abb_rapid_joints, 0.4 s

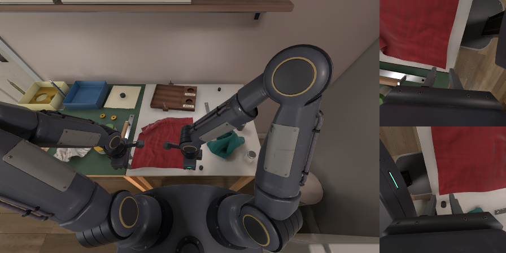R joints -27 43 17 126 -48 37 0, 276 -2 64, 0 0 -100, 100 -7 0, 32. L joints 11 16 -3 139 -45 27 -57, 279 266 63, 0 0 -100, -99 -10 0, 32. Torso joints 497. Base. Head 0 57. Camera 42 1 717, 54 0 -84, 0 -100 0
T_ROB_R: MoveAbsJ [-26.8,42.6,17.5,126.5,-48.1,36.9,0.4], vmax, fine, tool0;
T_ROB_R: g_MoveTo 32.4;
T_ROB_L: MoveAbsJ [11.2,16.5,-3.0,139.0,-44.9,26.8,-57.3], vmax, fine, tool0;
T_ROB_L: g_MoveTo 31.7;
Set_torso [496.5];
Set_base [0.0,0.0,0.0];
Set_head [-0.1,57.0];

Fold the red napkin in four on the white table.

T_ROB_R: MoveAbsJ [-28.5,46.0,13.9,127.0,-51.9,32.8,4.0], vmax, fine, tool0;
T_ROB_L: MoveAbsJ [10.1,21.4,-6.7,139.1,-50.9,21.9,-52.4], vmax, fine, tool0;
Set_base [-0.1,0.1,0.0];
Set_head [0.0,56.9];
